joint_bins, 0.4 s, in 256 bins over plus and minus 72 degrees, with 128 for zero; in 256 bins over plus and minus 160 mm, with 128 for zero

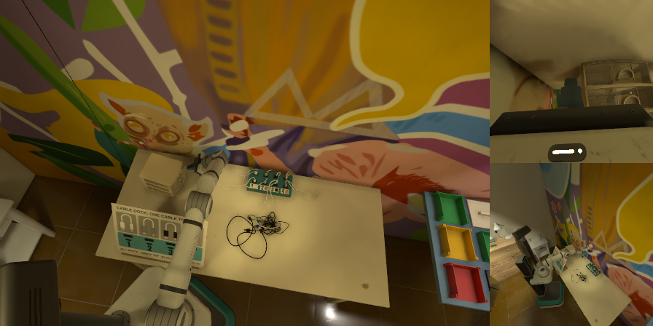R joints -26 79 46 53 72 -121, 618 466 789, -40 65 -64, -85 -52 0, 0. Torso joints 511. Base. Camera 173 -166 2194, 41 26 -87, 62 -78 6

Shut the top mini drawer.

128 119 150 131 121 117 0 128 128 128 128
